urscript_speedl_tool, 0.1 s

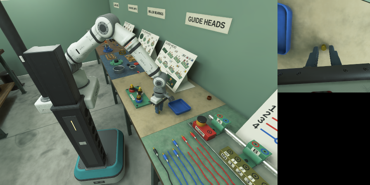R 92 611 629, -1 100 0, -73 -1 -68, 26. Base. Camera 637, -4 59 80, 100 6 0

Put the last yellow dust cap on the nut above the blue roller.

speedl(in_tool([0.002, -0.001, 0.032, 0.00, 0.00, 0.00]), a=5)
rq_move(195)
set_base([0.000, 0.000, 0.00])
